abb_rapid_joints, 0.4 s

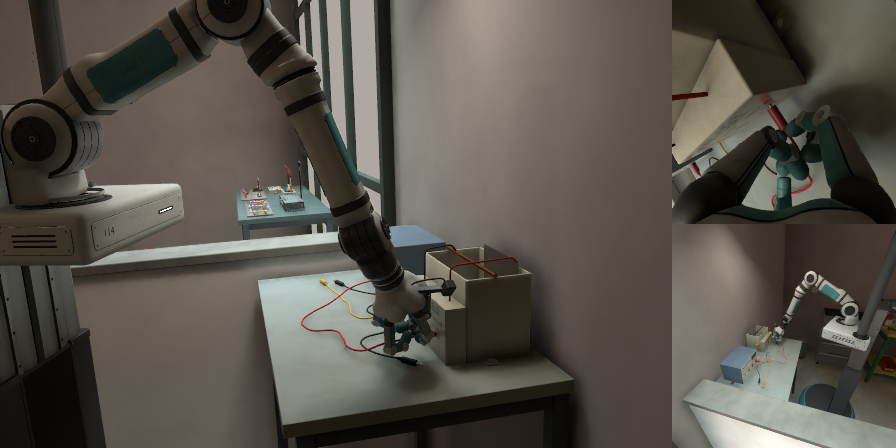R joints -8 54 105 -79 -19 -106, 634 164 49, 35 37 -86, -87 -20 -44, 39, tips 0 28 99, 9 6 134, 16 22 108, -16 22 108, -9 6 134. Torso joints 843. Base. Camera 650 -776 464, -17 96 -20, 99 16 -5
MoveAbsJ [-8.1,53.5,105.2,-79.0,-19.2,-106.1], vmax, fine, tool0;
g_MoveTo 38.6;
Set_thumb [0.0,27.7,99.0];
Set_index [8.9,5.6,134.1];
Set_middle [15.9,22.0,108.2];
Set_ring [-15.9,21.9,108.2];
Set_little [-8.9,5.8,134.2];
Set_torso [842.7];
Set_base [0.0,0.0,0.0];

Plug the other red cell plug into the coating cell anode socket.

MoveAbsJ [-8.4,54.0,103.5,-80.8,-19.1,-103.9], vmax, fine, tool0;
Set_thumb [0.0,27.7,100.0];
Set_index [5.9,-1.4,134.0];
Set_middle [15.8,22.0,108.3];
Set_ring [-15.9,22.0,108.2];
Set_little [-5.9,-0.5,134.4];
Set_base [0.1,0.0,0.0];
